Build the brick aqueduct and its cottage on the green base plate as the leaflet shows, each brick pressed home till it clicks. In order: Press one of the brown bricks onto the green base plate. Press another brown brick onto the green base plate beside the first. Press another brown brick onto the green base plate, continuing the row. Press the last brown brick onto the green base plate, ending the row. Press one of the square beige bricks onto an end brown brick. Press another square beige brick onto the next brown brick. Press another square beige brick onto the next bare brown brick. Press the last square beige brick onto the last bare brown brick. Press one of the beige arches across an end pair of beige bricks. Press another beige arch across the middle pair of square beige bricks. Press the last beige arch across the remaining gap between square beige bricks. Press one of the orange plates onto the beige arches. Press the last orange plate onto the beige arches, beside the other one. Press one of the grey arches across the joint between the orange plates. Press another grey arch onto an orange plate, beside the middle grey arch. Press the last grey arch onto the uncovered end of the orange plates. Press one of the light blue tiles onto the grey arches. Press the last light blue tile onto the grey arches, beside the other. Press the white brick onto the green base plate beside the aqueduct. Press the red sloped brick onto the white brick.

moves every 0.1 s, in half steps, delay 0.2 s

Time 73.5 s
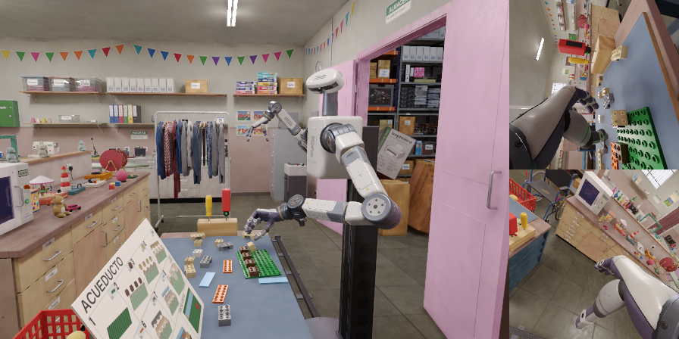C508 R506521719500600500400500493096t515488623i521606624m504606625r487607622l472604602e586528745 L500610552432569474552520417042t515482624i524425625m506425626r490460566l479461560e601568486

L504508501480528508500
L503508499480528508500
L501508498481526506500
L500510500484520506500
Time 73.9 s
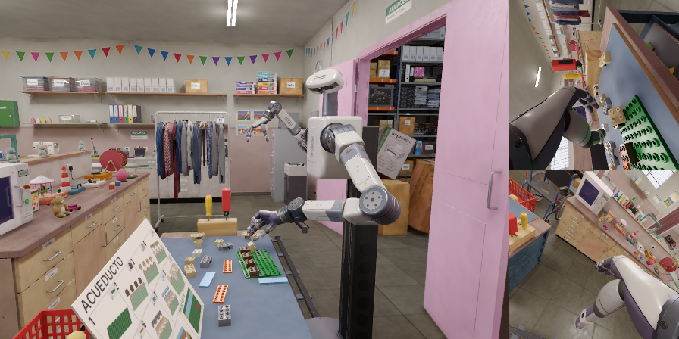C508 R506521719500600500400500493096t515488623i521606624m504606625r487607622l472604602e586528745 L500611552423560479532509406042t515482624i524425625m506425626r490460566l479461560e597562480

L500514500491512503500
L500518500496506502500
L500514500
L502506501
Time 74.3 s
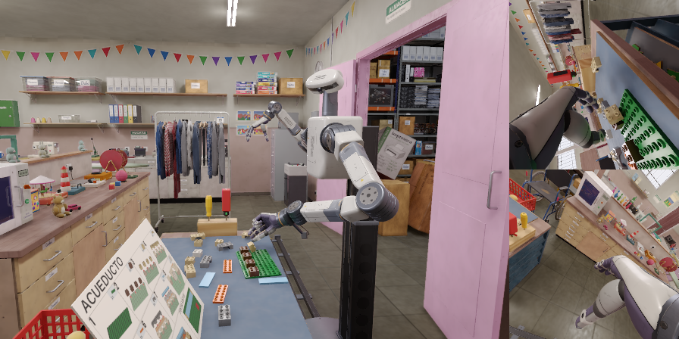C508 R506521719500600500400500493096t515488623i521606624m504606625r487607622l472604602e586528745 L500614552418555483520500402042t515482624i524425625m506425626r490460566l479461560e594559477

hold
hold
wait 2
L498498499
hold
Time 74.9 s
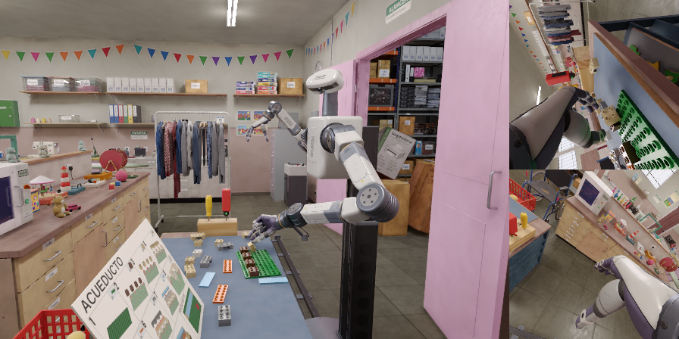C508 R506521719500600500400500493096t515488623i521606624m504606625r487607622l472604602e586528745 L500615552418555484519500402042t515482624i524425625m506425626r490460566l479461560e594560478

hold
hold
L499514502499498497500
L499530502502498494500t500499500m500501500
L499536502t500494499i500503499m500503499r500500499l500500499
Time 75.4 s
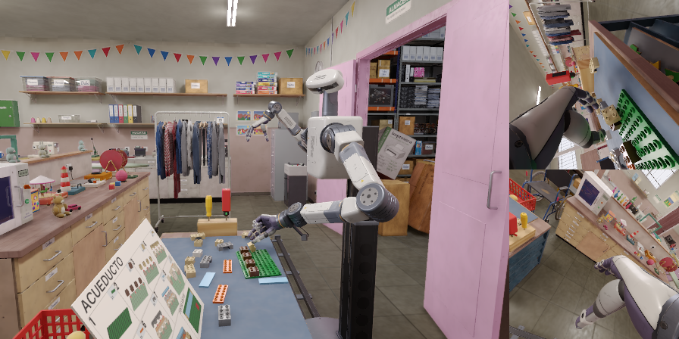C508 R506521719500600500400500493096t515488623i521606624m504606625r487607622l472604602e586528745 L500615552418555484519500402042t515482624i524425625m506425626r490460566l479461560e594559478

L500532500t500499500i500501500m500501500r499500500l501500500
L500518500t500496500i500502500m500502500r500500499
Lt500502500i500499500m500499500r500500501
L500500500t500501500i500501500m500501500
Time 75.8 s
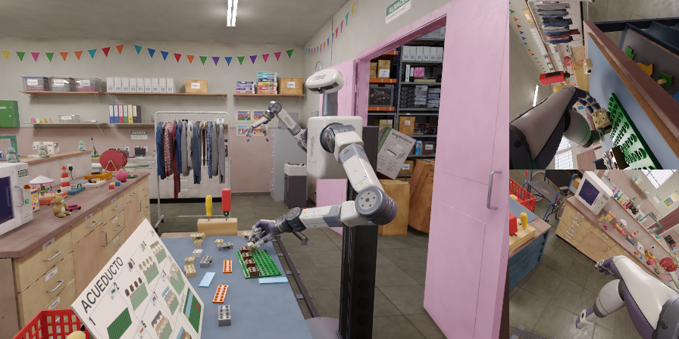C508 R506521719500600500400500493096t515488623i521606624m504606625r487607622l472604602e586528745 L500622552420557483520500402037t515479624i524427625m506427625r490460566l479461559e594563480

Lt500497500i500504500m500505500
Lm500505500
Li500504500m500505500r500500499
Lt500497500i500504500m500505500
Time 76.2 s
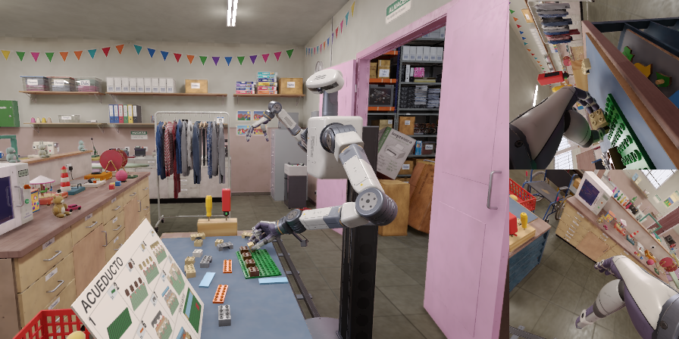C508 R506521719500600500400500493096t515488623i521606624m504606625r487607622l472604602e586528745 L500622552420557483520500402034t515478624i524429625m506429625r490460567l479461560e594563480

Lt500501500i500504500m500501500
Li500504500m500499500
Lt500494499i500501500m500503499
Lt501482496i499505498m500509497r500500498l500500498
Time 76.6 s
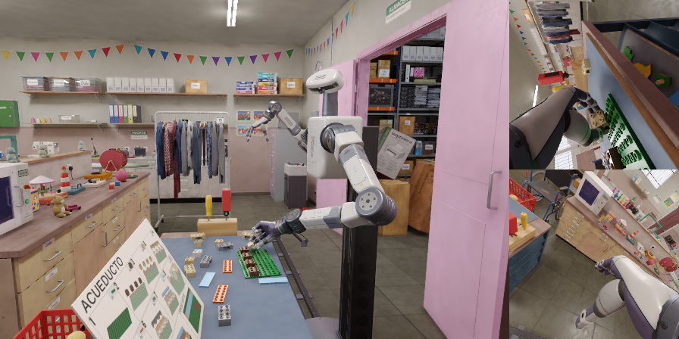C508 R506521719500600500400500493096t515488623i521606624m504606625r487607622l472604602e586528745 L500622552420557483520500402030t515478624i524433625m506432626r490460566l479461560e594563480

Lt503473492i498510497m499513495r500500497
Lt503473492i498512496m499513495r500500497l500500497
Li499513497m499514495r500500497
Lt502475492i499513496r500500497l501500498
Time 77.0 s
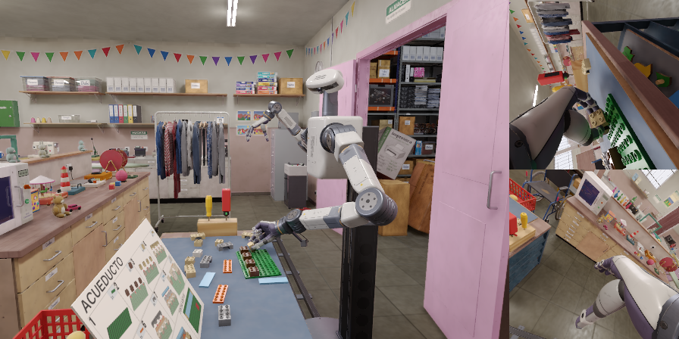C508 R506521719500600500400500493096t515488623i521606624m504606625r487607622l472604602e586528745 L500622552420557483520500402026t515474624i523433625m506433625r490460564l479461558e594563480

Lr500500497l501499498
Lr500500497l501499498
Lt502474491l500500498
L500498500r500499497l500500498
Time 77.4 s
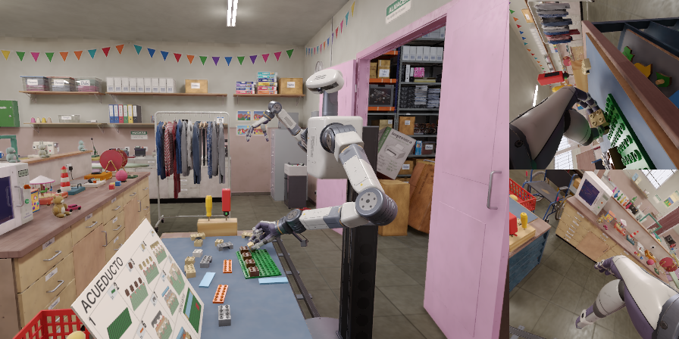C508 R506521719500600500400500493096t515488623i521606624m504606625r487607622l472604602e586528745 L500622552420557483520500402026t515475624i524434625m506434625r490460560l479460555e594563480

L500482500501500496500
L497468501502500489500
L493470500505500479500r499499499l500499499
L489478498506500470500
L487482494507502466500
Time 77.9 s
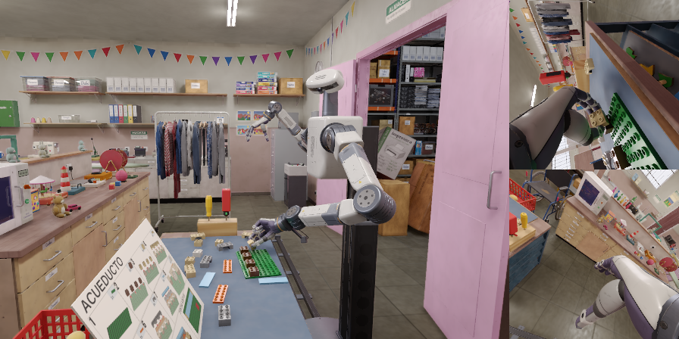C508 R506521719500600500400500493096t515488623i521606624m504606625r487607622l472604602e586528745 L500619552422560484520500402026t515474624i524433625m506434625r491459557l479460553e591560478

L487484494509502462500r500499499l500499499
L486486495509500462500
L485486494509500462500
L483488493509500462500
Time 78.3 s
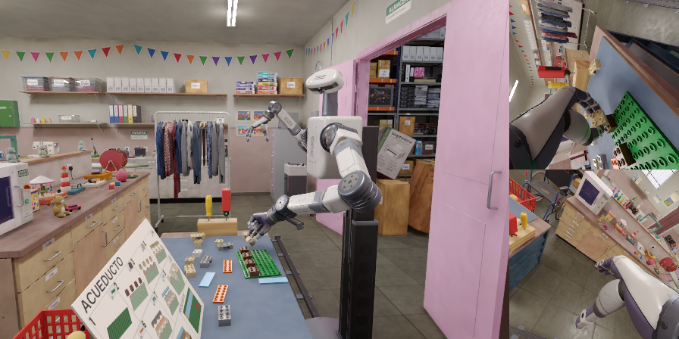C508 R506521719500600500400500493096t515488623i521606624m504606625r487607622l472604602e586528745 L498615552438577488519500402026t515474624i524433625m506434625r490458557l478459552e577548472

L480488494508500460500
L481488496510502461500
L481488496510502461500
L481492496509500462500
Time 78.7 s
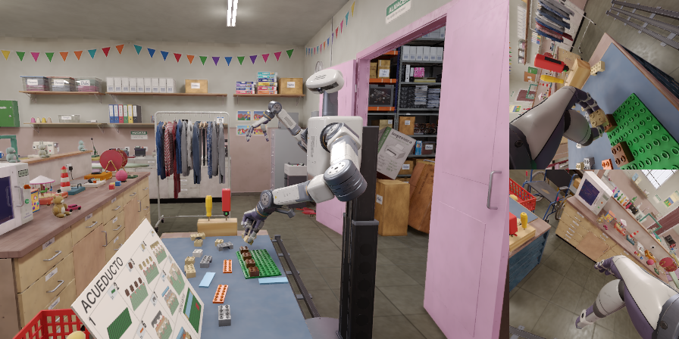C508 R506521719500600500400500493096t515488623i521606624m504606625r487607622l472604602e586528745 L495614550462592492520500402026t515474624i524433625m506434625r490458556l478458551e565540471

L482494495509500462500
L482498495509500462500
L482502495509502462500
L485508497507502468500
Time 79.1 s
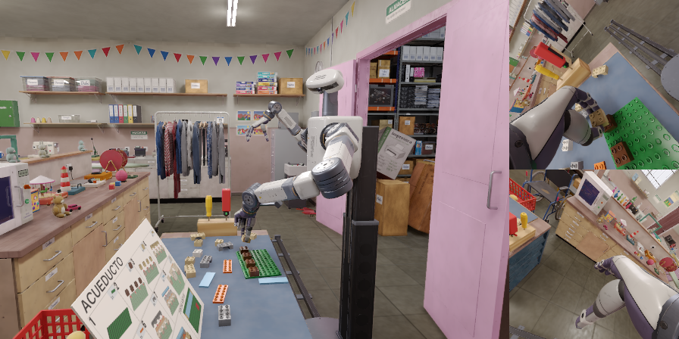C508 R506521719500600500400500493096t515488623i521606624m504606625r487607622l472604602e586528745 L492612549488599499519501402026t515474624i524433625m506434625r490458556l478458551e557540473

L491512499505500475500
L496518499504500483500
L500522500503500492500
L500516500
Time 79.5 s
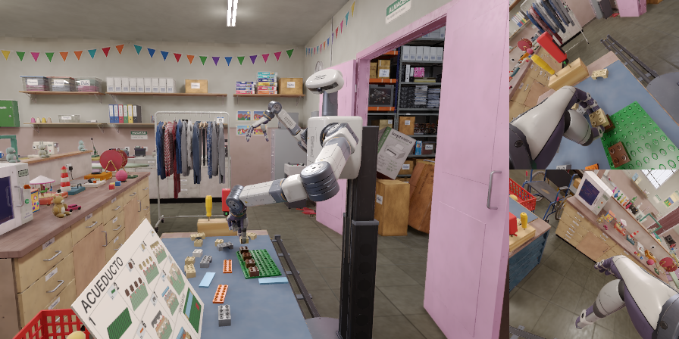C508 R506521719500600500400500493096t515488623i521606624m504606625r487607622l472604602e586528745 L490613549512599504518502402026t515474624i524433625m506434625r490458556l478458551e549543478

L500508500
hold
L500502500
hold
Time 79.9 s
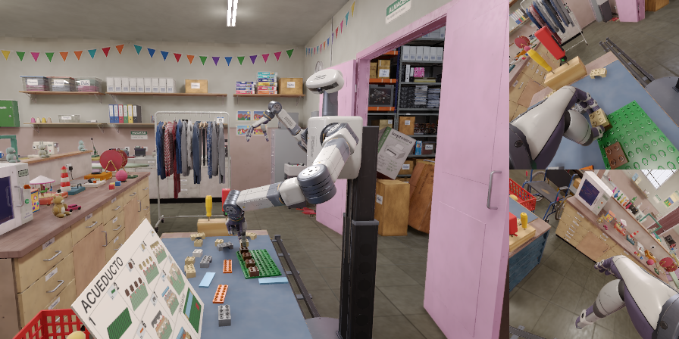C508 R506521719500600500400500493096t515488623i521606624m504606625r487607622l472604602e586528745 L490617549516599506518503402026t515474624i524433625m506434625r490458556l478458551e548545479

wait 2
L500504500496498502500
L501508503494496505500
L501508503
L500508500
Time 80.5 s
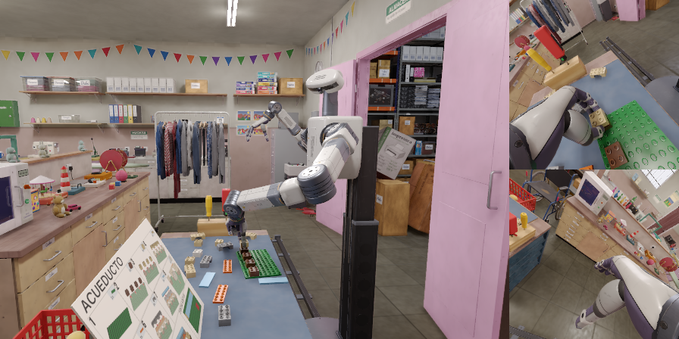C508 R506521719500600500400500493096t515488623i521606624m504606625r487607622l472604602e586528745 L490617549515599505519502402026t515474624i524433625m506434625r490458556l478458551e548545479

L500508500
L500508500
L501508498
hold
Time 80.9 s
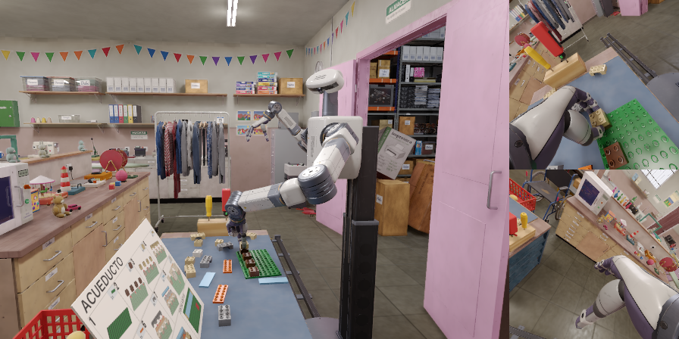C508 R506521719500600500400500493096t515488623i521606624m504606625r487607622l472604602e586528745 L490619549513599503520501402026t515474624i524433625m506434625r490458556l478458551e549546479

Lt501475492r500499500
hold
Lt501471490i498514496m500515494
L501514498t502468488i498516495m500517493
L501520498t502467487
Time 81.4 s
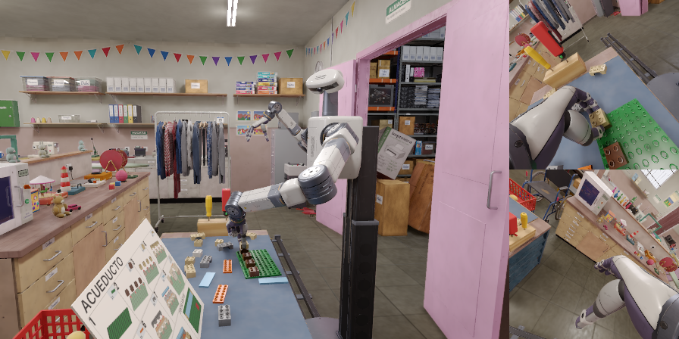C508 R506521719500600500400500493096t515488623i521606624m504606625r487607622l472604602e586528745 L490619549513599503520501402026t515474624i524434625m506434625r490457556l478458551e549546479

L501520498
L501520498
hold
Lt503467487
